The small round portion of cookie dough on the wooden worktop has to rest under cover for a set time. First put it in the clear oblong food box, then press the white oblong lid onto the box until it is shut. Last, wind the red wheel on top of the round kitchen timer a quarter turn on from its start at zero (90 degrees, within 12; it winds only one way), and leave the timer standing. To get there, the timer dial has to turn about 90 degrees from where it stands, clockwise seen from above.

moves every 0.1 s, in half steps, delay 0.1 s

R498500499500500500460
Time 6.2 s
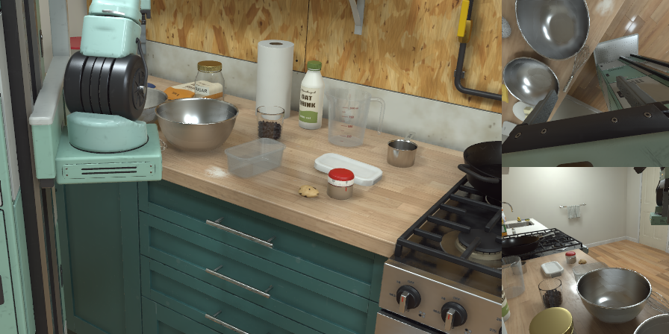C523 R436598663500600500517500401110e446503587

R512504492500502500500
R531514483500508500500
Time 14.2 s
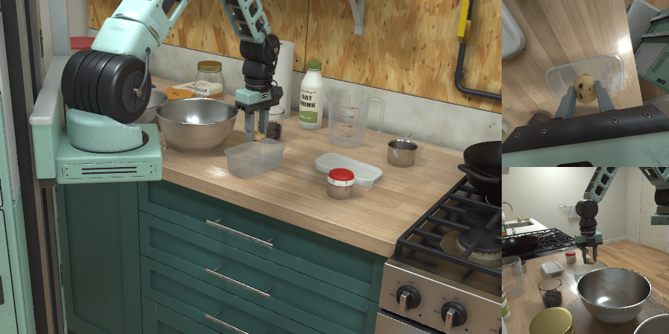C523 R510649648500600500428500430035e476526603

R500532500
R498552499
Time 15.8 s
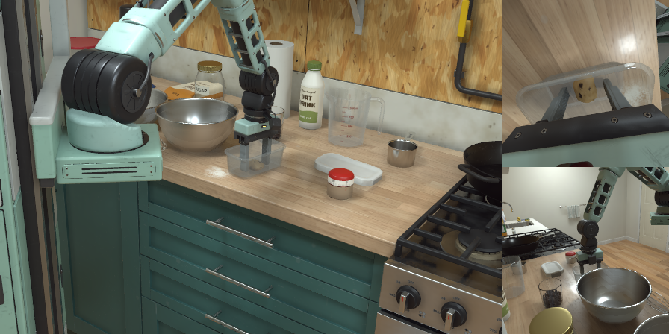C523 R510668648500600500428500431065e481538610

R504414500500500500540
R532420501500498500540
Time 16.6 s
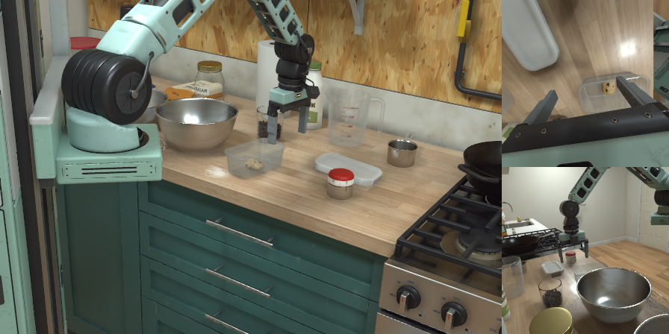C523 R532648649498600501433499426110e490534600

R599504504504490502500
R595504502502490501500
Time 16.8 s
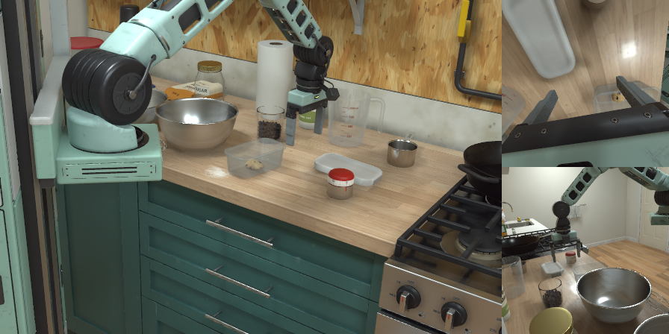C523 R543649649497600502436500423110e496539599

R586502503502490501500
R568500504502492501500
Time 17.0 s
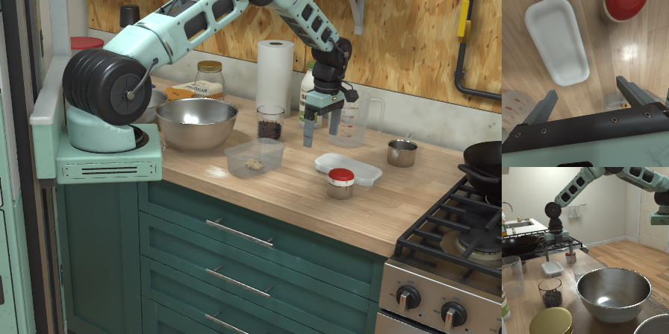C523 R553650650496600502439500421110e502546598

R551500503502494501500
R528500501
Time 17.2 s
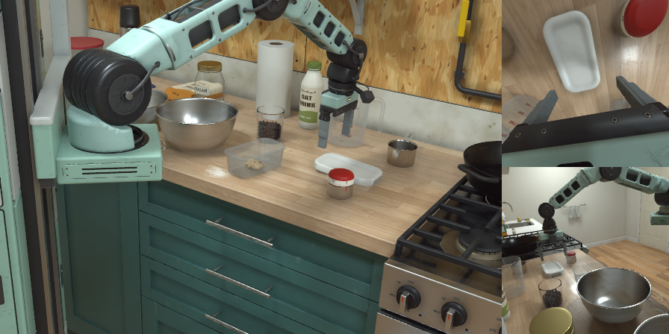C523 R561650650496600503441500419110e507553597

hold
hold
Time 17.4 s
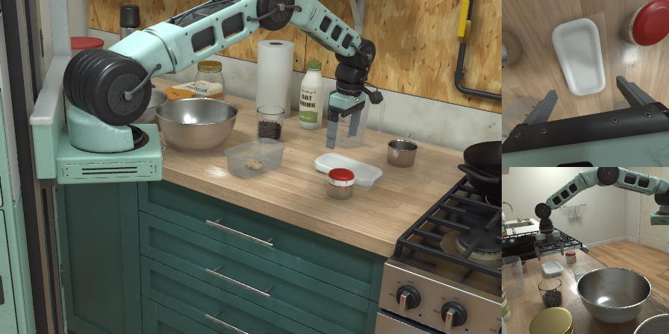C523 R564650650495600503443500418110e509556597

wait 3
R497498501
hold
R497498501
hold
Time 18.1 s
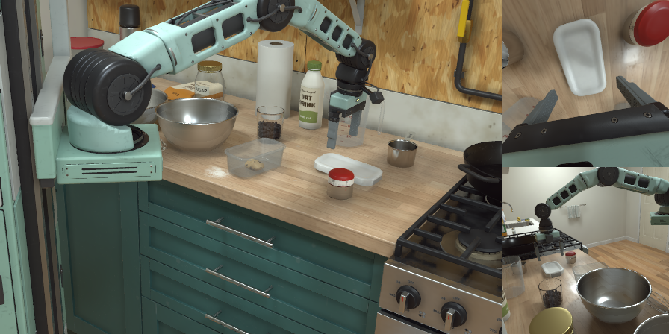C523 R565650650495600503442500418110e509556597

hold
R504512495
R511530490
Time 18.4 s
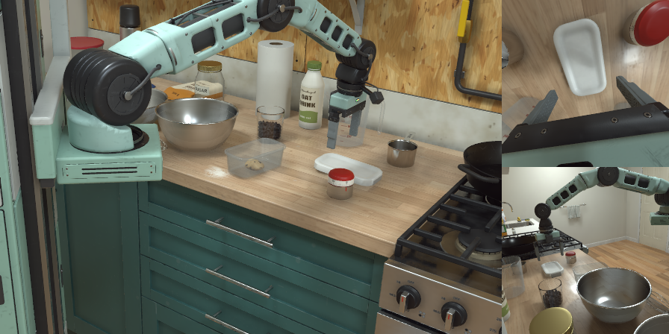C523 R565650650495600503442500418110e509557597

R519552482
R521562483
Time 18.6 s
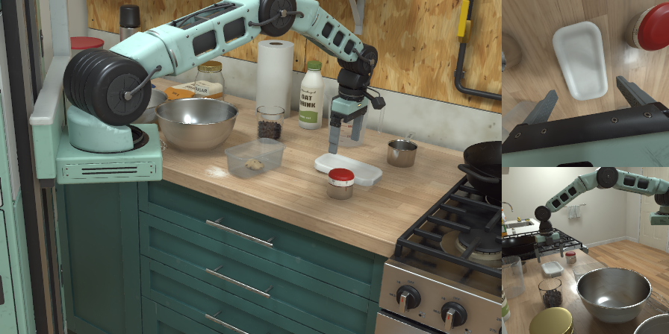C523 R566654649495600503442500418110e510559597

R515564487
R504556495
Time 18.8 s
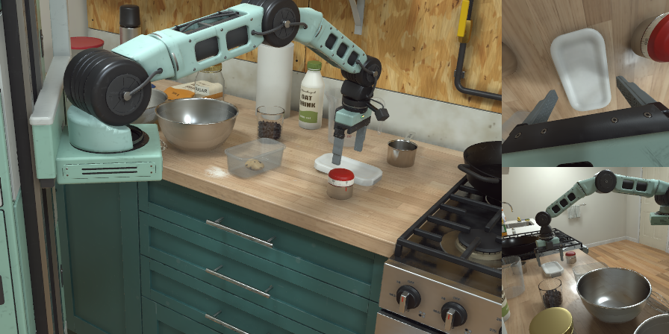C523 R569661647495600503442500418110e512564597

R501542498
R500528500
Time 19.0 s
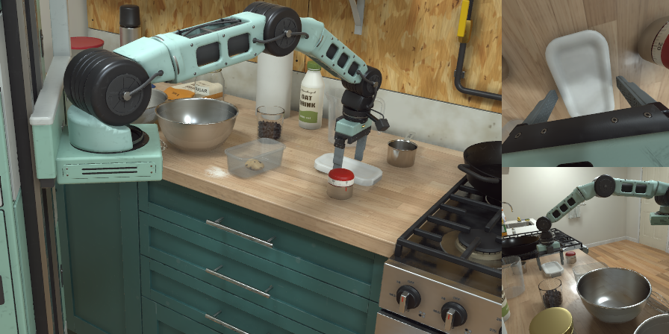C523 R569667647495600503442500418110e513569597

R498512499
hold
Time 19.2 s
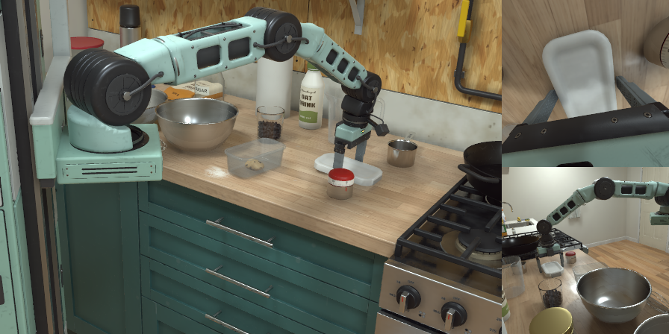C523 R569670647495600503442500418110e513572597

hold
R498498499500500500460
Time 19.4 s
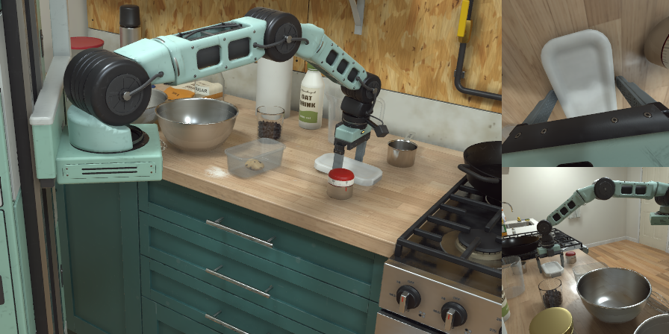C523 R569670647495600503442500418110e513572597

R498498499500500500460
R498498499500500500460
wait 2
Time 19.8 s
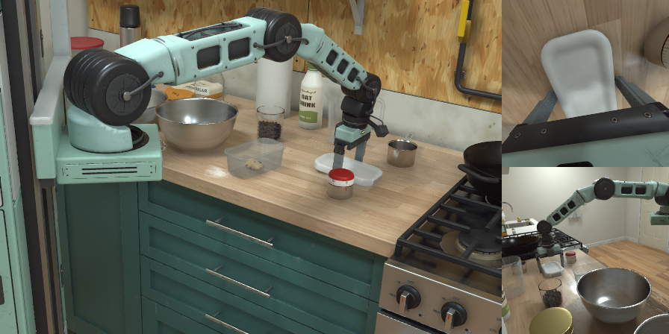C523 R569670647495600503442500418110e513572597

R498498499500500500490
R498498499500500500490
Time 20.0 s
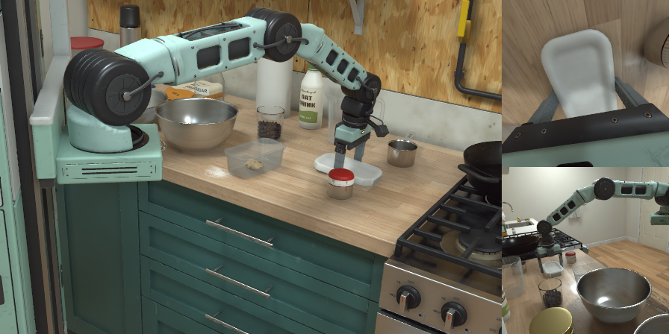C523 R569670647495600503442500418097e513572597

R498498499500500500490
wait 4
R497482501
R497462501500498500500
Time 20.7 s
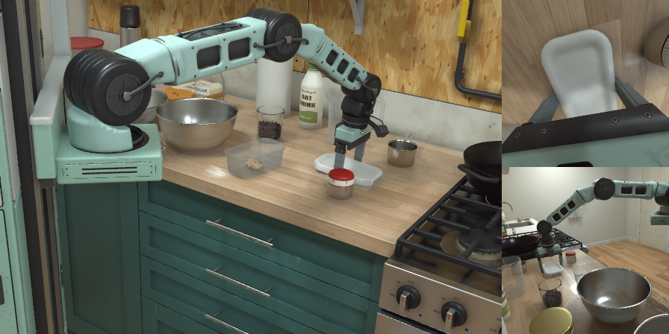C523 R569670647495600503442500418097e513572597

R500442500499488497500
R498432499499478497500
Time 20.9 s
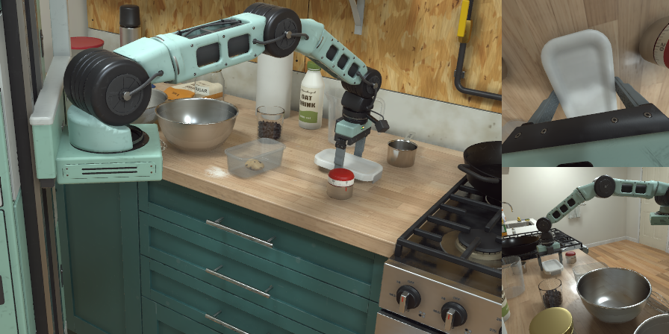C523 R569665647495600503444500417097e513569597

R492430499497470497500
R486430498496466494500
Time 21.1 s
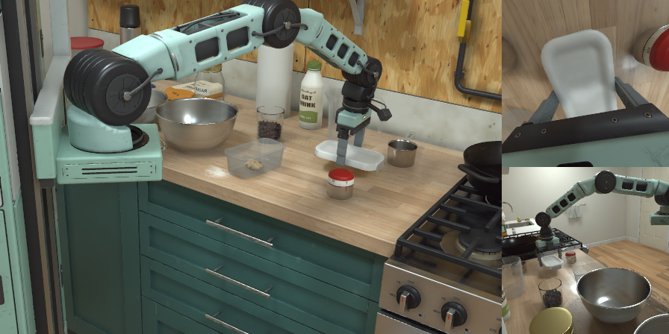C523 R569658647496600502451500413097e512565596

R470438498496464494500
R455448498498462495500
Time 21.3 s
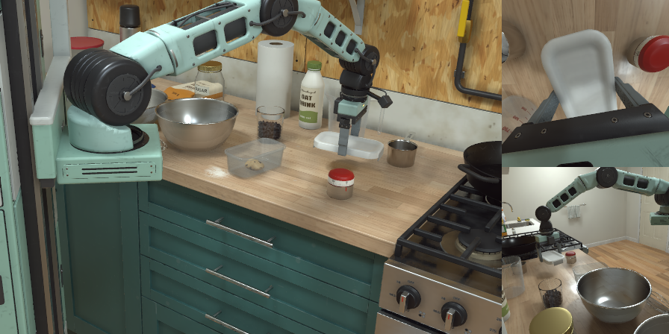C523 R568652647499600501463500407097e510558596

R442464498499462493500
R435476498499464493500
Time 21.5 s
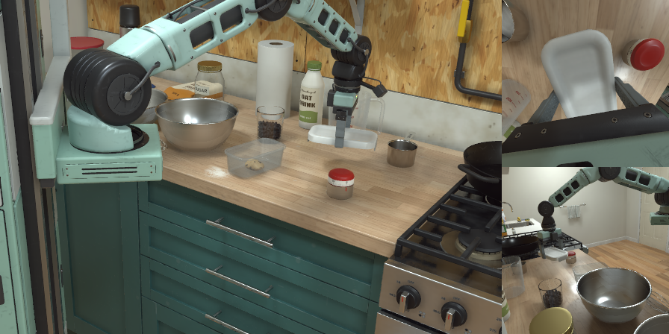C523 R563647647501600500476500403097e507551595

R431488498499464493500
R431494498499462493500
